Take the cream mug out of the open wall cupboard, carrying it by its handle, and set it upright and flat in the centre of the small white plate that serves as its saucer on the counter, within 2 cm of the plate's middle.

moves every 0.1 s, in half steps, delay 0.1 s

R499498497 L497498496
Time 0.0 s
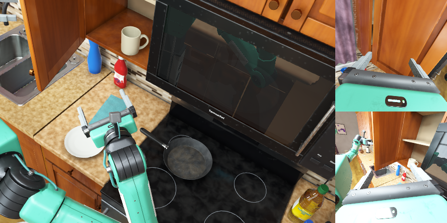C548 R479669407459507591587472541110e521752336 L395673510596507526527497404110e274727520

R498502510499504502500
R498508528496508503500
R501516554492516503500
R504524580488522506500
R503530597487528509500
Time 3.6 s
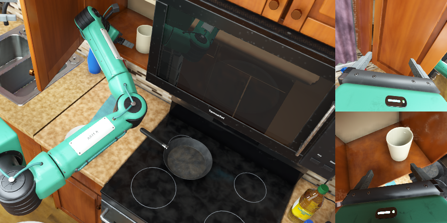C548 R485711536555567550568499427110e500705432 L395673511596507526527496404110e273726519

hold
R510498498503496499500
R524498500504488497500
R542500504504478495500
R557502507506472496500
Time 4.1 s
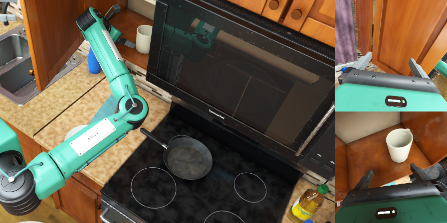C548 R487711536553566553571500430110e502706430 L395673511596507526527496404110e273726519

R564502510509470495500
R562502514507470494500
R550508521504478495500
R539512530504486497500
R526516534503492499500
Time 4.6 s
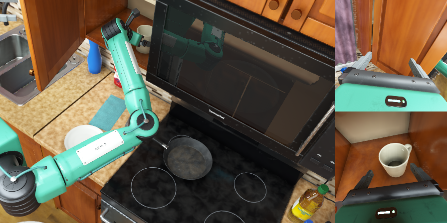C548 R502712540541561568586500448110e510711421 L395673510596507526527497404110e273726519

R518514533
R510510527
R502506519
R489502510501504498500
R478498505501508498500
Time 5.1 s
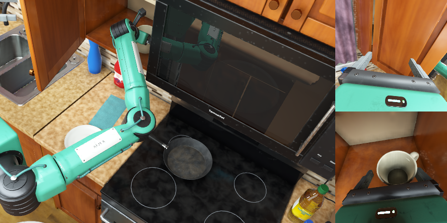C548 R507716550538560571588500452110e507713425 L395673511596507526527496404110e273726519

R464496505502510501500
R460498505502512501500
R455498507500516500500
R453498511500518500500
R450498512500516500500
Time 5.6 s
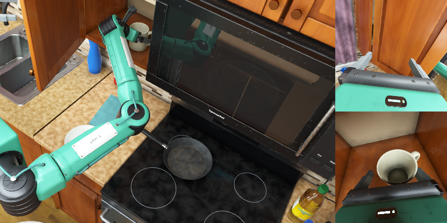C548 R500716552544559567583500445110e501711431 L395673510596507526527497404110e273726519

R452498513500516500500
R460496510500514500500
R471496504500510500500
R484492488
R487486472
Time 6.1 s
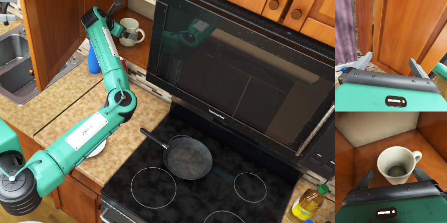C548 R488716556554559560575500433110e491708440 L395673511596507526527496404110e273726519

R478474454
R467468440502498501489
R476472424503490499500
R500480416504482497474
R530490428506474496500
